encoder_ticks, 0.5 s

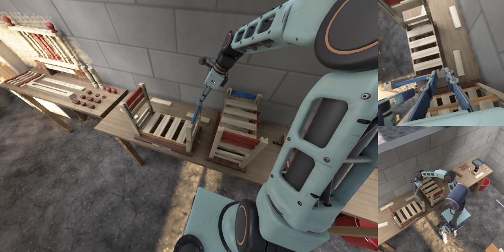R joints -3 24 24 96 11 54 -73, 483 280 279, -1 34 -94, 100 3 0, 23. Torso joints 406. Base. Camera -10 161 714, 57 21 -80, 35 -94 0
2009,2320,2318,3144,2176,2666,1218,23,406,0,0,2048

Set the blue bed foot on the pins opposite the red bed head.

2008,2333,2318,3160,2175,2639,1213,0,406,0,0,2048
